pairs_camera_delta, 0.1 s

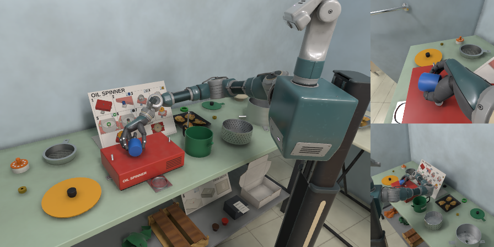R -212 96 1044, 13 96 -26, -97 7 -24, 50, tips 15 13 124, 23 78 125, 6 78 125, -10 40 61, -21 40 55. Base. Camera 1488, 6 -88 -46

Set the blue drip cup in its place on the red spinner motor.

position x=+5 y=-16 z=-11 rotation rx=+4.2 ry=-1.4 rz=+1.5 grip=-15 thumb thumb_x=+1 thumb_y=+16 thumb_z=-2 index index_x=-1 index_y=-8 index_z=-1 middle middle_x=+0 middle_y=-8 middle_z=-1 ring ring_x=+0 ring_y=+0 ring_z=-2 little little_x=+0 little_y=+0 little_z=-1 | base forward=+0 left=+0 turn_left=+0.0
